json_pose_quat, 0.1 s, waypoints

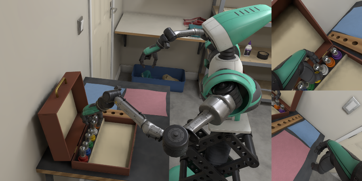R 427 -252 179, -1 0 -100, 99 14 -1, 36, tips 15 21 124, 24 72 125, 6 72 125, -10 40 66, -22 39 60. L 612 231 84, 0 -1 -100, -98 19 0, 37, tips 15 -21 124, 23 -72 125, 7 -72 125, -10 -41 63, -22 -40 57. Base. Camera 273 1226 931, 12 -84 -53, -98 -19 6
{"right": {"position": [0.427, -0.252, 0.179], "rotation": [0.001, -0.656, -0.755, 0.003], "gripper": 0.036, "thumb": [0.015, 0.021, 0.124], "index": [0.024, 0.072, 0.125], "middle": [0.006, 0.072, 0.125], "ring": [-0.010, 0.040, 0.066], "little": [-0.022, 0.039, 0.060]}, "left": {"position": [0.612, 0.231, 0.084], "rotation": [0.004, 0.636, -0.771, 0.003], "gripper": 0.037, "thumb": [0.015, -0.021, 0.124], "index": [0.023, -0.072, 0.125], "middle": [0.007, -0.072, 0.125], "ring": [-0.010, -0.041, 0.063], "little": [-0.022, -0.040, 0.057]}, "base": [0.000, 0.000, 0.000]}

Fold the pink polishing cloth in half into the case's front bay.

{"right": {"position": [0.425, -0.254, 0.146], "rotation": [0.000, -0.656, -0.755, 0.006], "gripper": 0.037, "index": [0.024, 0.073, 0.125], "middle": [0.006, 0.073, 0.125], "little": [-0.021, 0.039, 0.058]}, "left": {"position": [0.606, 0.224, 0.119], "rotation": [0.004, 0.633, -0.774, 0.001], "gripper": 0.036, "middle": [0.007, -0.073, 0.125], "ring": [-0.010, -0.041, 0.065], "little": [-0.021, -0.040, 0.058]}, "base": [0.000, 0.000, -0.001]}
